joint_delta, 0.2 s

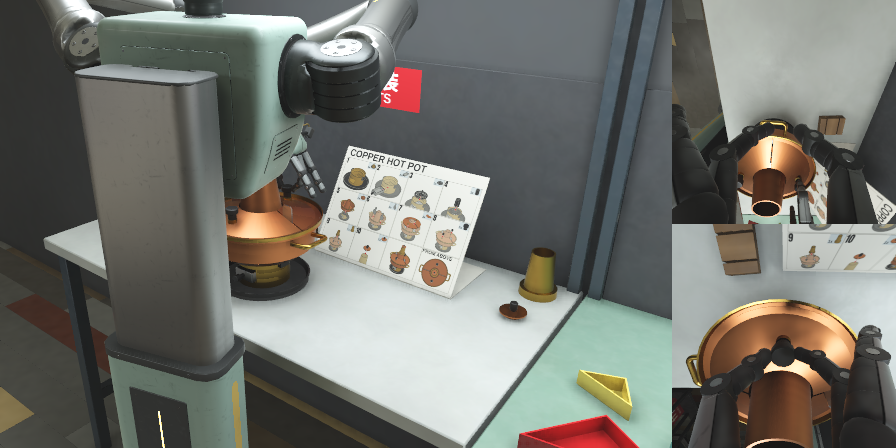R joints 106 1 -114 99 -64 12 -71, 450 54 225, 0 1 -100, -19 -98 -1, 23, tips 0 -23 144, 23 89 140, 0 18 145, -23 91 139. L joints 134 55 -134 119 -73 17 -50, 461 328 324, 1 0 -100, 96 -29 1, 21, tips 0 20 145, 23 -102 129, 0 -19 146, -23 -103 129. Torso joints 851. Base. Camera -834 -577 748, 85 33 -40, 37 -93 1

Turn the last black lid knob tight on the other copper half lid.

R475508530495464481758485t500510497i500501499m500487496r500495503 L500500500500500500500501t500500500i500500500m500500499r500500500 B500500500
